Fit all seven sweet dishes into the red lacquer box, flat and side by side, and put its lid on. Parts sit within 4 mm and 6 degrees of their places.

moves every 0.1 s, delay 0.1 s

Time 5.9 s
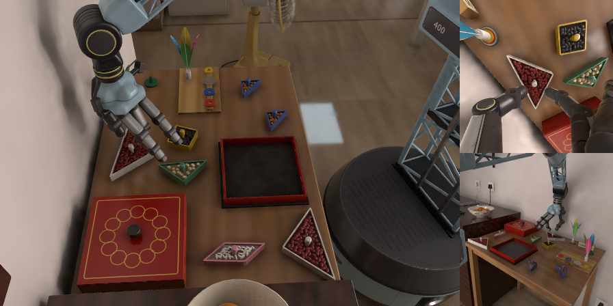C549 R440683424504600497586495449032t500471676i530624657m500526678r470624657e535563462

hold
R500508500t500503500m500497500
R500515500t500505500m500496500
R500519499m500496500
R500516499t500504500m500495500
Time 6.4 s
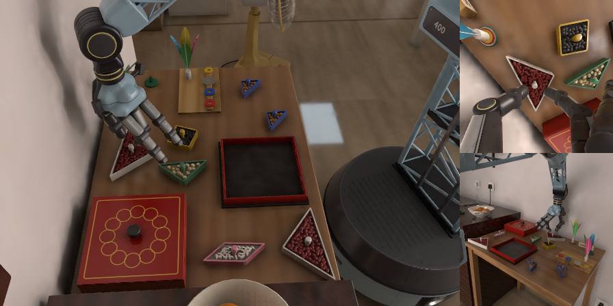C549 R440686424504600497586495449028t500473676i530624657m500524678r470624657e534565462

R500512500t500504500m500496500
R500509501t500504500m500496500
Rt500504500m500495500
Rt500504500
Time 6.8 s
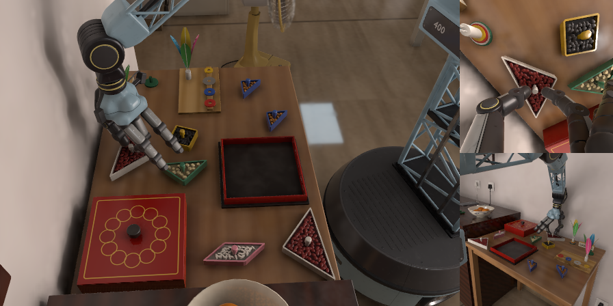C549 R440692424504600497586495449018t500478676i530624657m500519678r470624657e533569461

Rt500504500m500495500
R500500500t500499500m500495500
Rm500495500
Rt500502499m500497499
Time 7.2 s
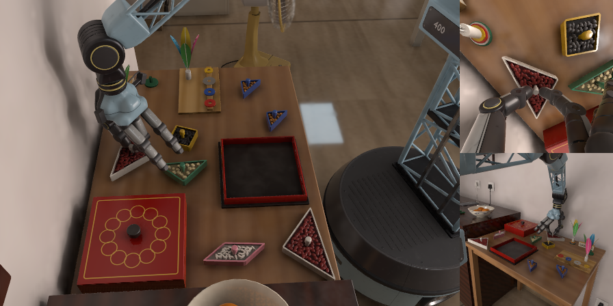C549 R440692424504600497586495449011t500480676i530624657m500514678r470624657e533569461

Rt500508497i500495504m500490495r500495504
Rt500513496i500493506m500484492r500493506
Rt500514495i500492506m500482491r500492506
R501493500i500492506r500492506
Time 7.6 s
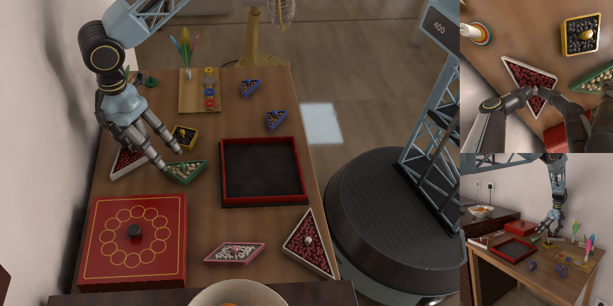C549 R440692424504600497586495449007t500482675i530619661m500512677r470619661e533569461

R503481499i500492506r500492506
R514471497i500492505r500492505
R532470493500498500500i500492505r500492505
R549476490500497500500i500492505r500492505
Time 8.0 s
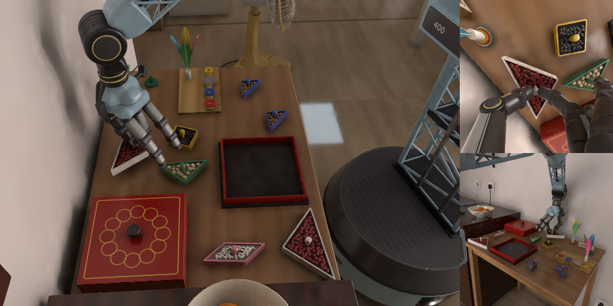C549 R443685423504600497586496449006t500482675i530609669m500512677r470609669e535563462

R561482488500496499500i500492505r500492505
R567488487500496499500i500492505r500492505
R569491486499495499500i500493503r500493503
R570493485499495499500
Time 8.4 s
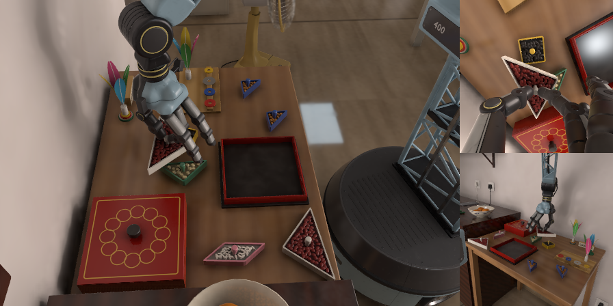C549 R468678418503600498589496454006t500482675i530600674m500512677r470600674e544541464

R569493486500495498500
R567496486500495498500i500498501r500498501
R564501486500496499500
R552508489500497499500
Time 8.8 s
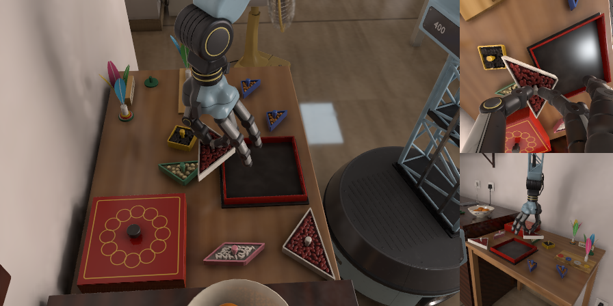C549 R495676412503600498592496461006t500482675i530596676m500512677r470596676e554524463

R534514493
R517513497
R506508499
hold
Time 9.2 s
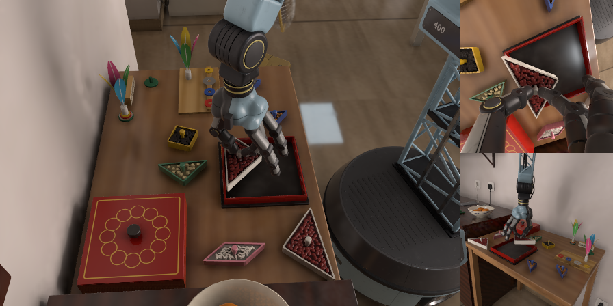C549 R508681410504600498592496462006t500482675i530595676m500512677r470595676e557520459

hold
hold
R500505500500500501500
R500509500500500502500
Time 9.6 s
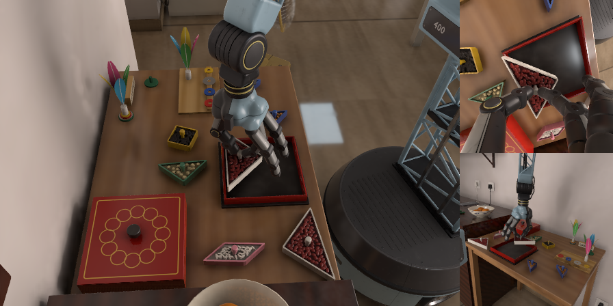C549 R508681410504600498592495462006t500482675i530595676m500512677r470595676e557521459

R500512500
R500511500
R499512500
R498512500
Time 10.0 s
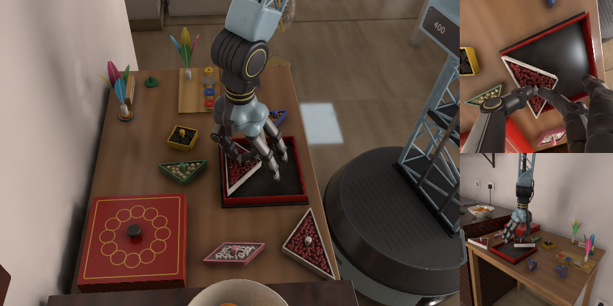C549 R508686410503600498593497462006t500482675i530595676m500512677r470595676e555523457

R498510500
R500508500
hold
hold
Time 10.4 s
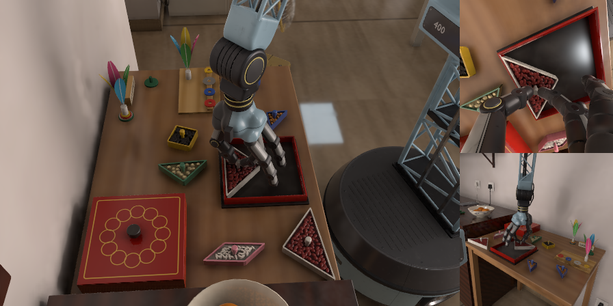C549 R507690410503600498593497462006t500482675i530595676m500512677r470595676e553526456

hold
R500502500t500509496m500487494
Rt500503499m500495498
Rt500499500m500500501
Rm500501500
Rt500499500
Rt500499500m500500499
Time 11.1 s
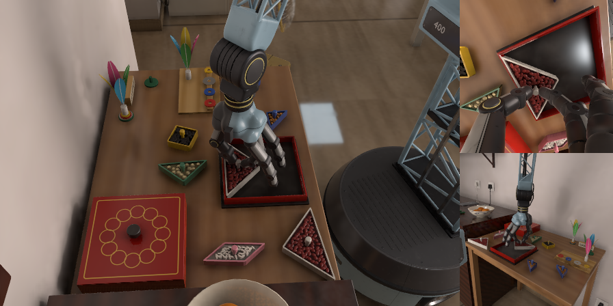C549 R507691410502600498593497462010t500481675i530595676m500514678r470595676e553526456

R500499500t500497500m500502500
R500498500t500492500i500510495m500509500r500510495
R500495500t500489500i500517491m500512500r500517491
R501492500t500492500i500517490r500517490
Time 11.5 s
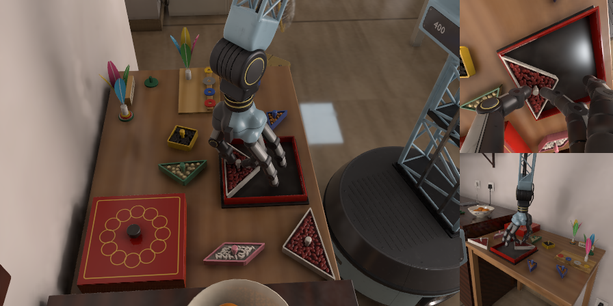C549 R507690410502600498593497462019t500476675i530600674m500519677r470600674e553526456

R502486498t500497501i500516489m500505501r500516489
R504482495i500514489r500514490
R512483482i500511492r500511492
R521487469500501500500r500506495
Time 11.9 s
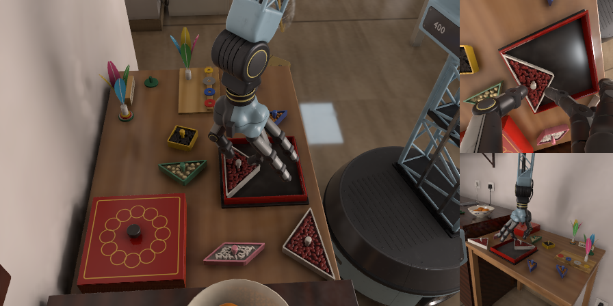C549 R508684408502600498593497462032t500471676i530620661m500526678r470620661e555523457

R530492456i500503498r500502498
R534495451500502499500i500501499r500502498
R536497449500503499500
R536498449r500504496
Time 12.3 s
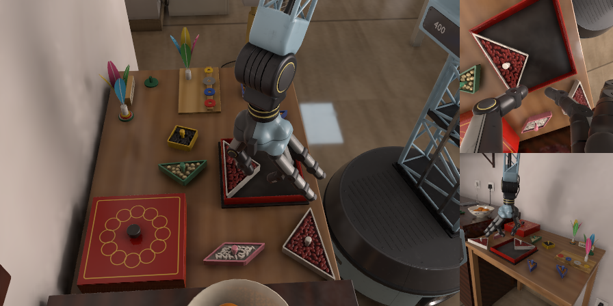C549 R520682391503600498592497460032t500471676i530624658m500526678r470622660e560518446

R536498449500502499500i500503497
R535499449500502499500
R533501453500502499500r500504496
R530503457r500503497
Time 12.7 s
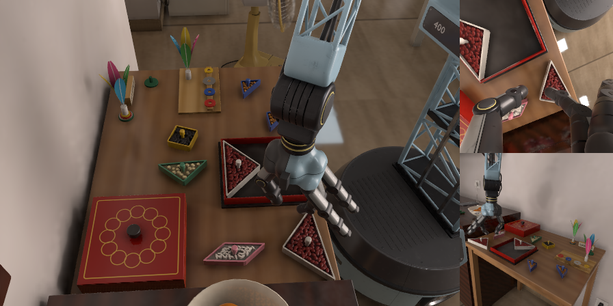C549 R534681370503600498590496457032t500471676i530622659m500526678r470622660e564517431

R522506469500501500500
R514508480
R507506491
R502502497499500499500
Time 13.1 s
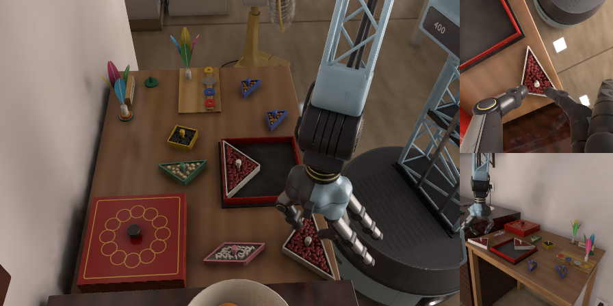C549 R543684359504600498590496456032t500471676i530622659m500526678r470621660e567519419

Rr500503497
hold
hold
R501507500t500505500i500502498m500496500r500505496
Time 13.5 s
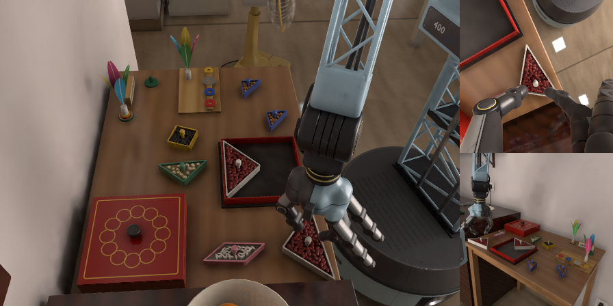C549 R543684358504600498590495456032t500471676i530622659m500526678r470620661e567519419

R500515500t500506500m500495500
R500519500t500506500m500495500
R500516500t500506500i500503497m500495500
R500512501t500506500m500495500
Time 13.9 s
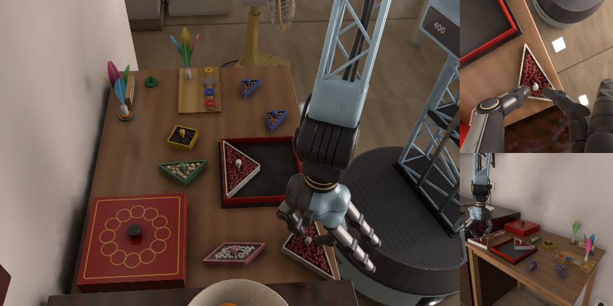C549 R543689358505600498590495456021t500477676i530621660m500522678r470624657e565522417

R500508500t500506500m500495500
R500504500t500506500m500494500
Rt500501500m500494500
Rm500494500
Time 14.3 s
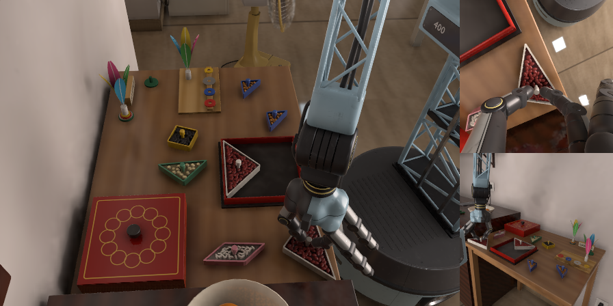C549 R543692359504600498590495456010t500483677i530621661m500516679r470625657e564525416

R500500500t500506498i500503497m500493497r500498501
Rt500512495i500499500m500486493r500495505
Rt500516493i500495504m500480490r500493506
Ri500494505r500492506
Ri500495504r500492506
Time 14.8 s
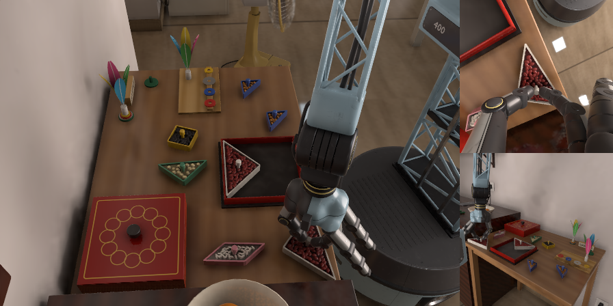C549 R543692359504600498590495456007t500484676i530614666m500514678r470619662e564525416

Ri500496503m500480491r500492506
R500493501500502500500r500492505
R499481502500505500500i500497502r500492505
R495473510500514500500r500492505
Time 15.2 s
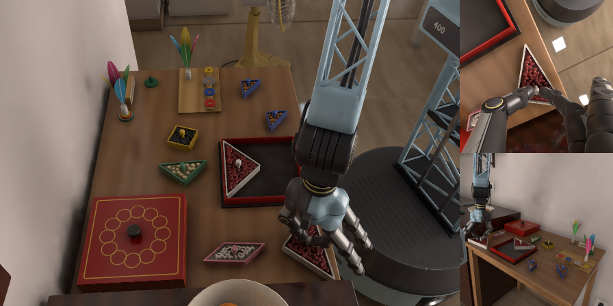C549 R543691359504600498589495454007t500484676i530610669m500514678r470609669e564524416

R488473522500528500500r500492505
R483480531500539500500i500499500r500492505
R481487534500544500500
R483492533500545499500t500514495i500497501r500497501
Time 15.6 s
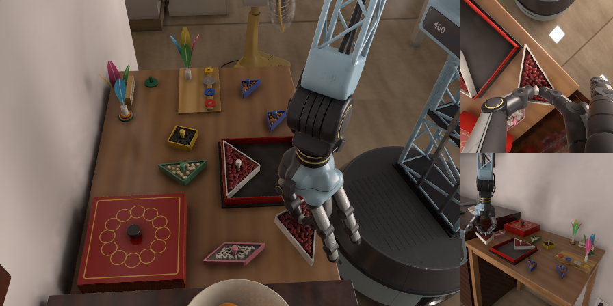C549 R537681369502600496557495418006t500484676i530607671m500514678r470599675e570514422

R483495532500546500500i500494503r500499500
R483497532500546500500i500493504
R484497532500545500500i500493504r500498501
R482499534501544500500
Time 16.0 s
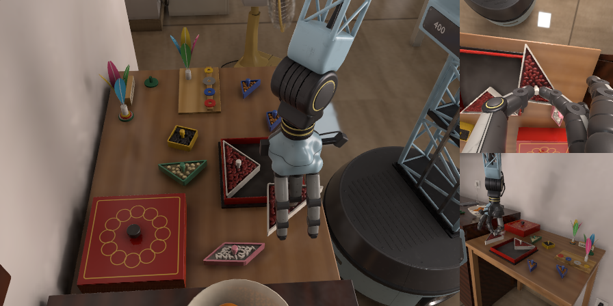C549 R531680380500600494503494400006t500485676i530601674m500514678r470598675e573511424

R481500535501541500500
R484503531500533500500
R487506525500522500500
R492507517500512500500
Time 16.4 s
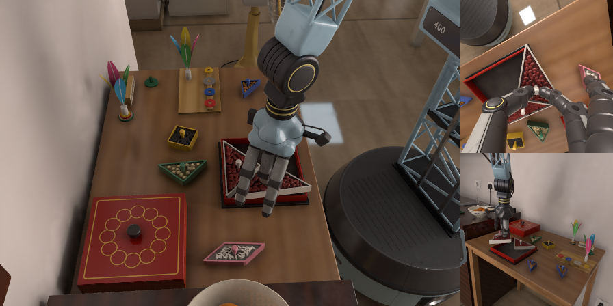C549 R524680394497600495453494412006t500485676i530598675m500514678r470596676e574510425

hold
hold
hold
hold
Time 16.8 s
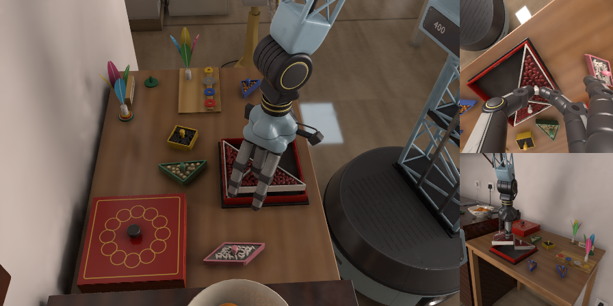C549 R522682396497600495447494416006t500485676i530598675m500514678r470596676e572511425

R500504500501500500500
R501508501502499501500
R501511500
R501510500
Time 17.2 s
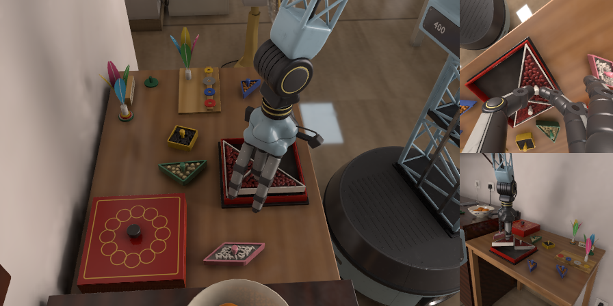C549 R522684397497600497447495415006t500485676i530598675m500514678r470596676e572512423

R499511500
R497512500
R498511499
R498507500
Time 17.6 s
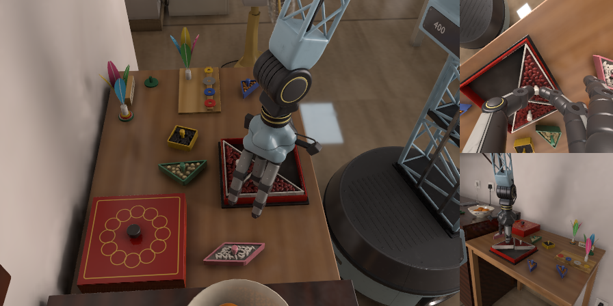C549 R522689396496600497448496415006t500485676i530598675m500514678r470596676e569515421

R500504500
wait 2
R500501500t500510496i500499500m500484493r500499500
R500502500t500503499m500494498
Rt500499500i500501500m500501500r500501500
Ri500501500r500501500
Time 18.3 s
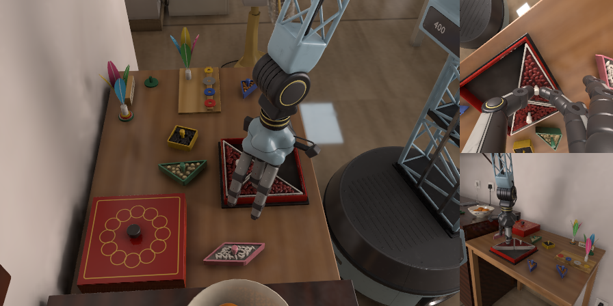C549 R522691396496600497448495415008t500484676i530597676m500515678r470595676e568517421

R500501500t500499500
Rt500499500m500501500
R500499500t500497500m500502500
R500498500t500493499i500509495m500507499r500509495
R500496500t500489499i500515491m500509499r500516491
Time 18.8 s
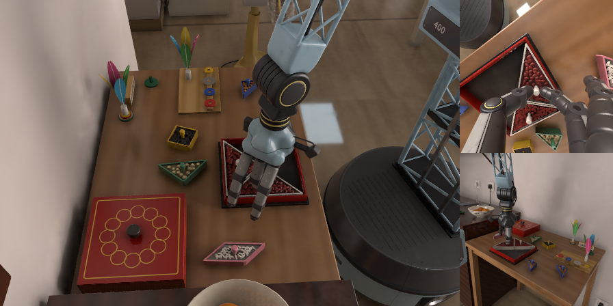C549 R522691396496600497448495415012t500482676i530598675m500517679r470596676e568517421

R500492500500501500500i500519487m500508500r500520487
R501483502500502500500t500494500i500517488r500518487
R502476507500505500500i500512491r500513490
R506475522500511500500i500507494r500508493
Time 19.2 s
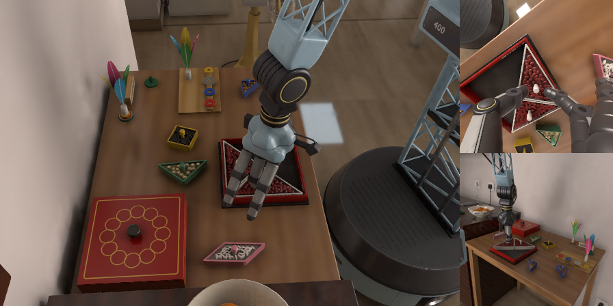C549 R522687397496600497447495416030t500472675i530617664m500526678r470616664e570515422

R511480539500517499500i500503497r500504496
R515487552500524499500i500502498r500502498
R516492557500530499500i500505496
R516497558500534500500
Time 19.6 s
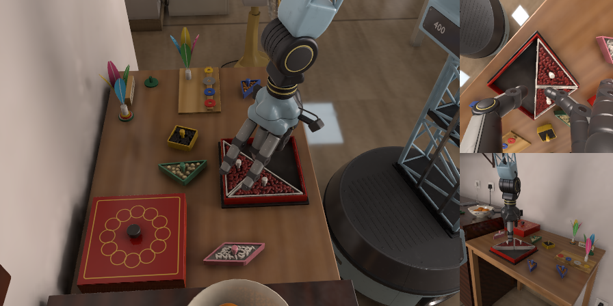C549 R526679410496600498429495430031t500471676i530621661m500526678r470624657e576506429

R514498558500535500500i500503497
R509499558500536500500
R504499558500537499500
R498499557500537499500
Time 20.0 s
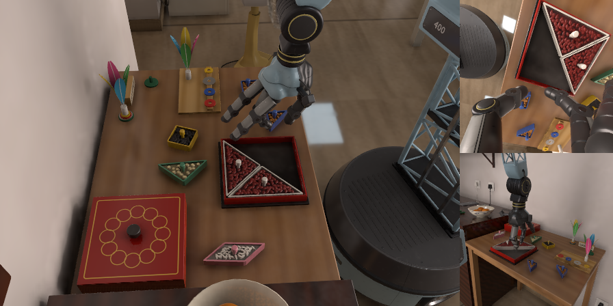C549 R531678433495600499404495471031t500471676i530625657m500526678r470624657e578502438

R493499557500537500500e495501513
R487499556501537500500e493504509
R482499554501536500500e489507509
R477500555501534500500e486510509
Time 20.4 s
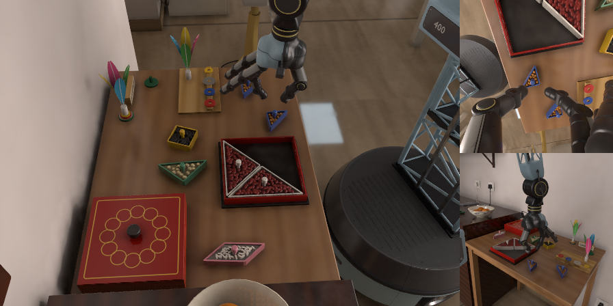C549 R529678456495600501403495523031t500471676i530625657m500526678r470624657e576502445

R475501556500532500500e483514509
R474505553500528500500e480517511
R477510548501523501500
R484515534501514501500
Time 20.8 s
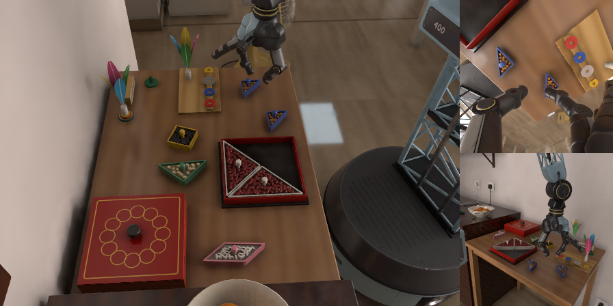C549 R519678479497600502423496564032t500471676i530625657m500526678r470624657e570507450

R491517520501507501500
R496511508
hold
R500500500500500500500
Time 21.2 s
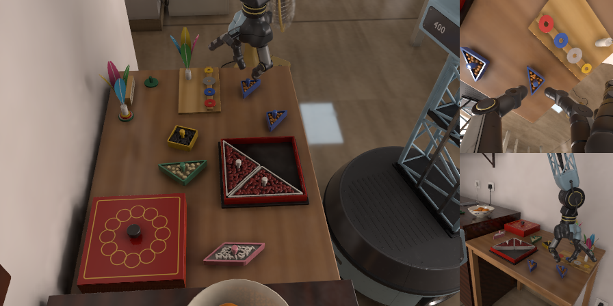C549 R514684489497600503433495574032t500471676i530625657m500526678r470624657e563514454

hold
hold
hold
R500507500t500503500m500496500
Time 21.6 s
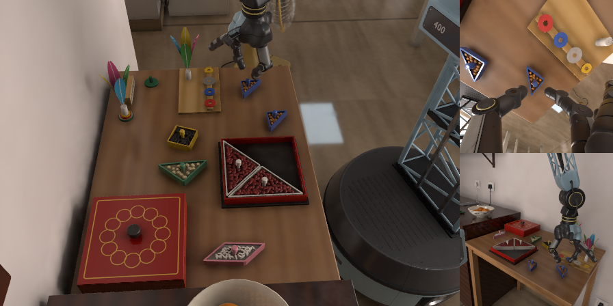C549 R514684489497600503433495574032t500471676i530625657m500526678r470624657e563514454

R500514500t500504500m500495500
R500519500t500504500m500495500
R500516500t500504500m500495500
R501512500t500504500m500495500
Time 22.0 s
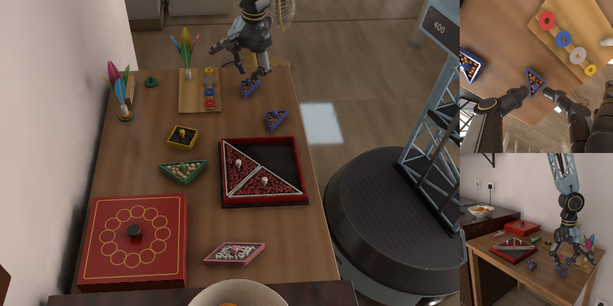C549 R514689489497600503433495574024t500474676i530625657m500522678r470624657e560517456

R500508500t500504500m500495500
Rt500504500m500495500
Rt500504500m500495500
R500500500t500504500m500495500
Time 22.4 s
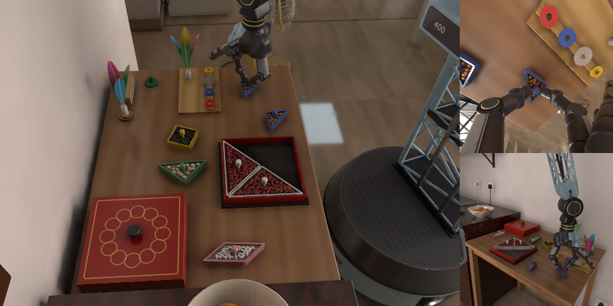C549 R514692489497600503433495574014t500479676i530625657m500516678r470624657e558519457

Rt500504501m500494500
Rt500501500m500496499
Rt500506498i500495504m500489495r500496504
Rt500511495i500493506m500482491r500493506
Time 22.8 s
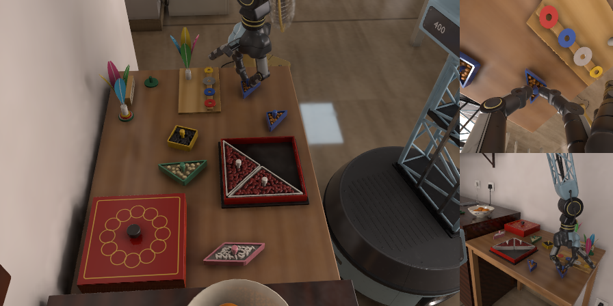C549 R514692489497600503433495574009t500481676i530625657m500513679r470624657e558519457

Rt500513494i500493506m500480490r500493506
Rt500514494i500492506m500479490r500492506
R501493500500499501500i500492506r500492506
R502481498500497501500t500513495i500492506r500492506
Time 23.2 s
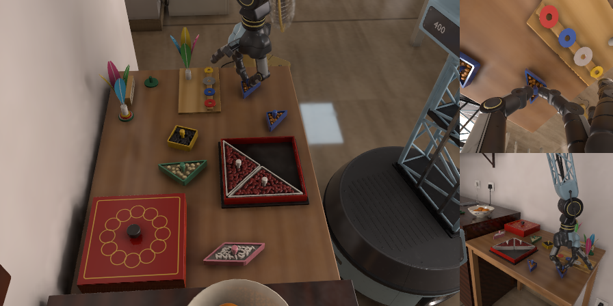C549 R514692489497600503433495574006t500482675i530616664m500512678r470616664e558519457

R508473491500491500500i500492505r500492505
R519473480500481500500i500492505r500492505
R530480470500471500500i500492505r500492505
R536486465500464500500i500492505r500492505
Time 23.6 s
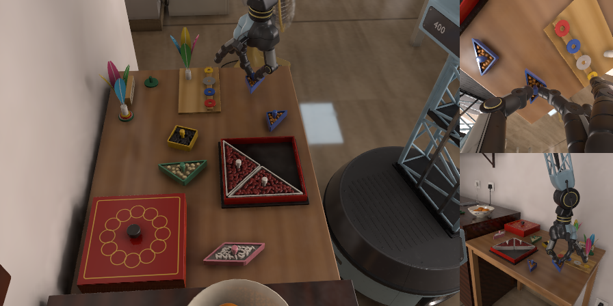C549 R519683483495600503421494561006t500482675i530606671m500512678r470606671e565511456

R536491462500460499500i500493504
R534494462500458499500
R529495462500457499500
R523496461500457499500
